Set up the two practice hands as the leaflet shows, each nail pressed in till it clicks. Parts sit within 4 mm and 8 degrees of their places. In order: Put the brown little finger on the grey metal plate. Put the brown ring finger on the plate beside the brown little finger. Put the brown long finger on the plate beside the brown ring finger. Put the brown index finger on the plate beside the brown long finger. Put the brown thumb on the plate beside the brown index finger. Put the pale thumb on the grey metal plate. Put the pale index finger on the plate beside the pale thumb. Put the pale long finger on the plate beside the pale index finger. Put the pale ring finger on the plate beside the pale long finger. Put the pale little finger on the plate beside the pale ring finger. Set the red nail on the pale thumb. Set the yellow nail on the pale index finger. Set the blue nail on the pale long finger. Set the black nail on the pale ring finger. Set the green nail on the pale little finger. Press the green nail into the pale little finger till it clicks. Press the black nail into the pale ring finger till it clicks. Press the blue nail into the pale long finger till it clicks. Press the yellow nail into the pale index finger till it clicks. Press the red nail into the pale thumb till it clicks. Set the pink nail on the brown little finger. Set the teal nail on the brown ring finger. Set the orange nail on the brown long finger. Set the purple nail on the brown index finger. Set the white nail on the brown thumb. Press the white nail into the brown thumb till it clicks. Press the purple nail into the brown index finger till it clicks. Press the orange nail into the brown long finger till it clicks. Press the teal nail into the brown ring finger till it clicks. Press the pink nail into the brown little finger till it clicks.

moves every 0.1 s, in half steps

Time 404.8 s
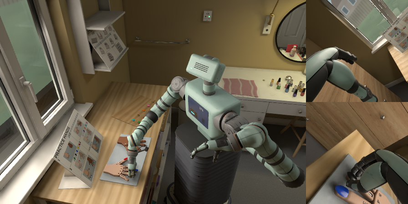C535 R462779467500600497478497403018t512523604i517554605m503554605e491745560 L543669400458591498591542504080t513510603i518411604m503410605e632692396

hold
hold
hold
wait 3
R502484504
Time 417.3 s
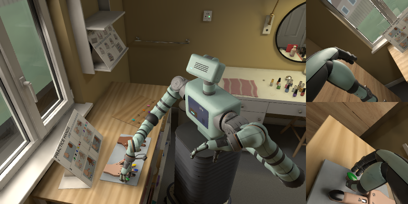C535 R454779459499600498442498418020t513523604i518555606m503556605e491743549 L543669400458591498591542504080t513510603i518411604m503410605e632692396

R500488503
R500476503
R500464503
R500460503
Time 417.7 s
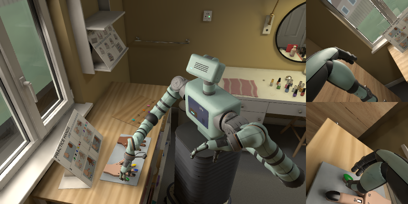C535 R454775460499600498442498419020t513523604i518556606m503556605e491742549 L543669400458591498591542504080t513510603i518411604m503410605e632692396

R501464501
R500472503
R500482503
hold
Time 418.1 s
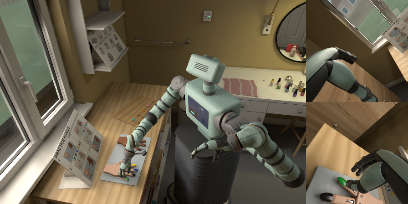C535 R454769460499600498442498418020t513523604i518556606m503556605e489741548 L543669400458591498591542504080t513510603i518411604m503410605e632692396

hold
hold
Rt503501501i500504500
Rt523512498i501521500m500510503
Rt539528487i503545492m500536502
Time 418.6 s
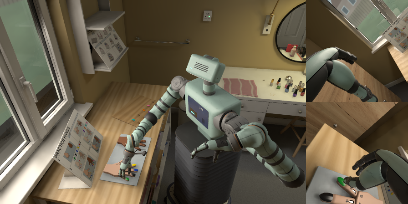C535 R454769460499600498442498418024t527528604i519569606m503562608e489741548 L543669400458591498591542504080t513510603i518411604m503410605e632692396

Rt538542473i504553481m500560489
Rt517548464i503539480m501556480
Rt497540468m501533482
Rt489524481i500507493
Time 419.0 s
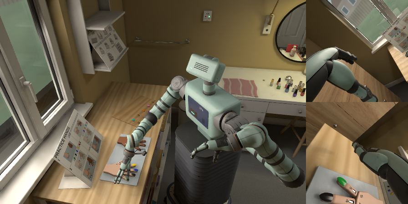C535 R454769460499600498442498418026t555581566i522616587m504623591e489741548 L543669400458591498591542504080t513510603i518411604m503410605e632692396

Rt495508494i499499501m500502498
Rt496496504i494481514m499482511
Rt494482510i492453522m499442513
Rt485470510i494435516m501419485
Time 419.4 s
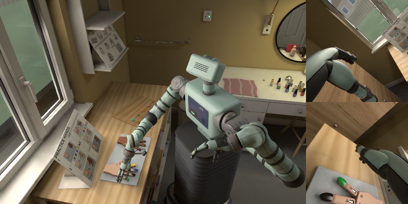C535 R454769460499600498442498418000t545575572i515586605m503584605e489741548 L543669400458591498591542504080t513510603i518411604m503410605e632692396

Rt475462501i498443504m502436462
Rt477469496i500467497m502471462
Rt485481496i501487497
Rt493492497i501495499
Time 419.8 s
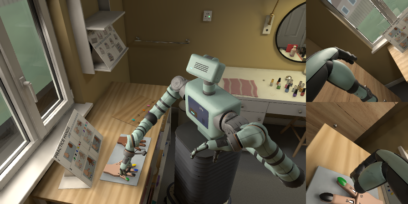C535 R454769460499600498442498418000t521541570i514542605m505537565e489741548 L543669400458591498591542504080t513510603i518411604m503410605e632692396

Rt496496498m500499497
Ri500496499
R502498504496500502500t498499499i500499500m500500499
R502502507489498504500t499499499
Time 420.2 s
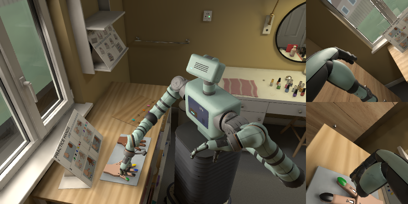C535 R454769460499600496442496418000t518538568i515540605m505536563e490742549 L543669400458591498591542504080t513510603i518411604m503410605e632692396

R502504507486498504500
R501504508482498505500
R501506508479498508500
R499508510481498507500
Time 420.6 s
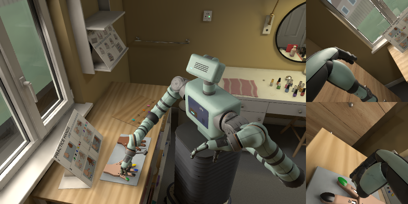C535 R454771461494598482444482419000t518537568i515540604m505537563e492745555 L543669400458591498591542504080t513510603i518411604m503410605e632692396

R501506508480496504500
R501504508483498504500
R500502506488500505500
R502500504
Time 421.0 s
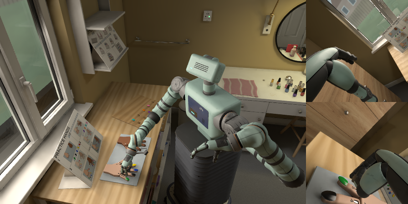C535 R453772461491596472446472421000t518537568i515540604m505537563e494748561 L543669400458591498591542504080t513510603i518411604m503410605e632692396

R502498504497498500500
R500498503
hold
hold
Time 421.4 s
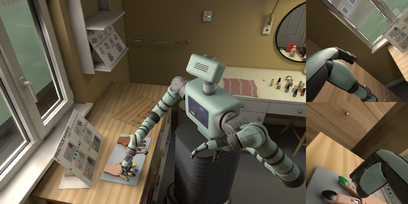C535 R453772461492595471447471421000t518537568i515540604m505537563e494748561 L543669400458591498591542504080t513510603i518411604m503410605e632692396

R501504501500504500500
R503514500
R503518500500504500500
R501516501
